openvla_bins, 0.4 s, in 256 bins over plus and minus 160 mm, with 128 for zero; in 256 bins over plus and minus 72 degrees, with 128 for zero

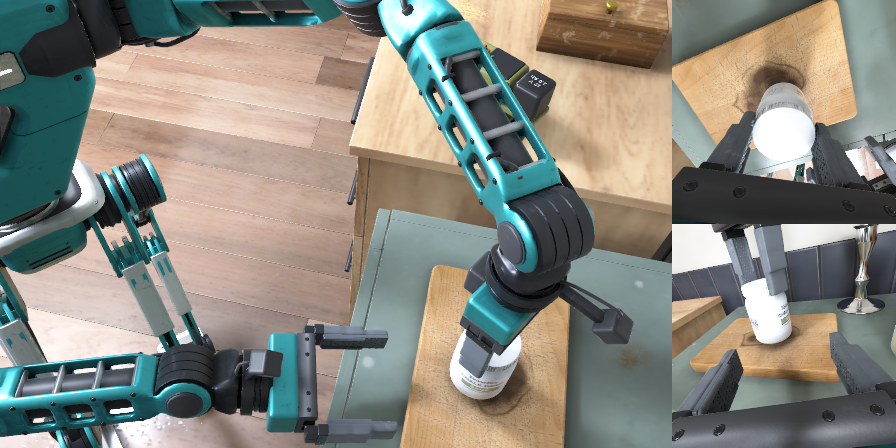R 48 175 750, 99 5 15, 5 82 -57, 94. L 168 125 726, -1 57 82, -70 58 -42, 60. Camera 791, 1 -57 -82

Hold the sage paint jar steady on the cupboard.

165 132 134 128 129 129 228 88 147 121 128 128 128 131
